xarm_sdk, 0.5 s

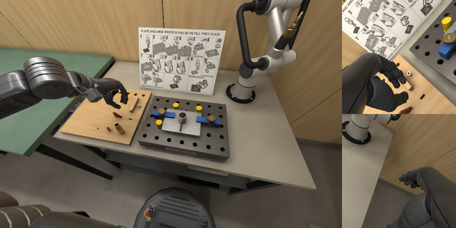R 347 -421 242, 0 0 -100, 99 -17 0, 96, tips 15 -12 123, 21 106 124, 4 106 125, -13 107 122, -28 104 102. L 424 287 140, 5 -2 -100, -96 29 -5, 13, tips 15 -33 125, 23 -61 125, 6 -60 125, -10 -40 66, -22 -40 59. Base. Head 12 44. Camera 152 17 493, 58 15 -80, 20 -98 -3
right.set_servo_cartesian([347.4, -421.2, 241.8, 179.9, 0.0, 80.1])
right.set_gripper_position(850)
right.move_thumb(15.0, -12.0, 123.1)
right.move_index(21.1, 105.6, 124.2)
right.move_middle(4.0, 106.3, 125.3)
right.move_ring(-12.5, 106.7, 121.6)
right.move_little(-28.1, 104.4, 102.2)
left.set_servo_cartesian([423.6, 287.2, 139.6, -177.0, -0.1, -106.8])
left.set_gripper_position(114)
left.move_thumb(15.0, -32.6, 124.6)
left.move_index(23.4, -60.6, 125.0)
left.move_middle(6.3, -60.4, 124.8)
left.move_ring(-9.6, -39.9, 65.9)
left.move_little(-21.7, -39.5, 58.9)
base.move(0.0, 0.0, 0.0)
head.move(12.0, 44.0)

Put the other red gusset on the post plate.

right.set_servo_cartesian([347.2, -421.0, 241.8, 179.9, 0.0, 80.1])
right.move_thumb(14.9, -12.0, 123.1)
left.set_servo_cartesian([430.5, 347.5, 84.8, -177.0, 0.0, -89.5])
left.set_gripper_position(111)
left.move_thumb(15.2, -32.7, 124.6)
left.move_index(23.4, -60.6, 124.9)
left.move_middle(6.4, -60.6, 124.9)
left.move_ring(-9.6, -39.9, 66.0)
left.move_little(-21.6, -39.5, 59.1)
base.move(0.0, 0.1, 0.0)
